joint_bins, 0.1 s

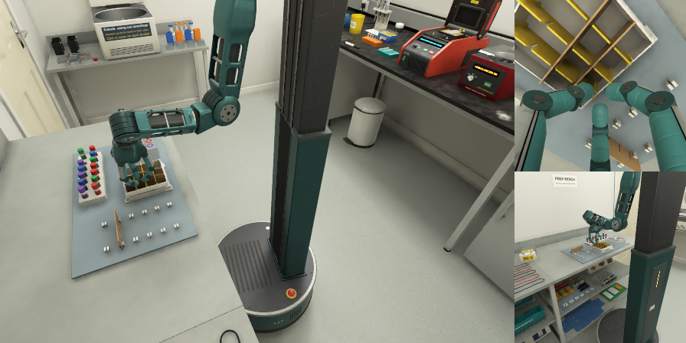R joints -19 6 97 -42 -97 -102, 421 35 81, 0 -4 -100, -40 92 -4, 16, tips 0 -17 153, 14 8 152, -14 8 153. Torso joints 837. Base. Camera 238 793 705, -19 -73 -65, -97 25 0

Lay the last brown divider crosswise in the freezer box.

123 127 129 133 142 112 27 128 128 128 128 128 128 128 128 128 128 128 128 128
